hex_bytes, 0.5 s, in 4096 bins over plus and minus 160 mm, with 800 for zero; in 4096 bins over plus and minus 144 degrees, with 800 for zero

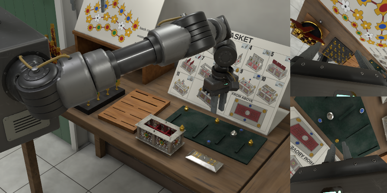R 251 717 1094, 0 100 0, -87 0 -50, 22. L -222 501 1483, 0 100 0, 98 0 -20, 110. Base. Camera 788, 0 52 85, 100 -1 0

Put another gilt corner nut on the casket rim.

7F57B79017FC7FD7E7CCD800800800800800800000800800800
